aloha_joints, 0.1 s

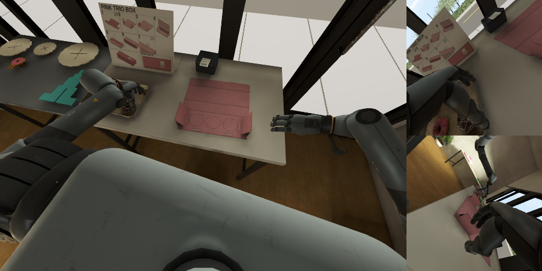R joints 8 61 -15 112 113 -64 -93, 478 -199 99, 30 37 -88, -26 92 30, 42, tips 16 18 123, 26 76 125, 6 76 124, -15 76 121. L joints -31 60 10 124 39 -56 32, 427 466 85, -3 3 -100, -98 -17 2, 91, tips 16 7 124, 28 -100 125, 6 -100 124, -17 -100 121. Torso joints 679. Base. Head 19 64. Camera 108 19 612, 41 14 -90, 32 -95 0
[-0.543, 1.051, 0.175, 2.168, 0.674, -0.969, 0.554, 0.95, 0.016, 0.007, 0.124, 0.028, -0.100, 0.125, 0.006, -0.100, 0.124, -0.017, -0.100, 0.121, 0.133, 1.072, -0.266, 1.949, 1.970, -1.118, -1.616, 0.44, 0.016, 0.018, 0.123, 0.026, 0.076, 0.125, 0.006, 0.076, 0.124, -0.015, 0.076, 0.121, 0.679, 0.000, 0.000, 0.000, 0.329, 1.119]

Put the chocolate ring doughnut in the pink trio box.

[-0.518, 0.968, 0.178, 2.124, 0.523, -1.045, 0.741, 0.95, 0.017, 0.006, 0.124, 0.029, -0.100, 0.125, 0.006, -0.100, 0.124, -0.017, -0.101, 0.121, 0.133, 1.073, -0.266, 1.949, 1.970, -1.118, -1.615, 0.44, 0.016, 0.018, 0.123, 0.026, 0.076, 0.125, 0.006, 0.076, 0.124, -0.015, 0.076, 0.121, 0.679, 0.000, 0.000, -0.001, 0.329, 1.119]
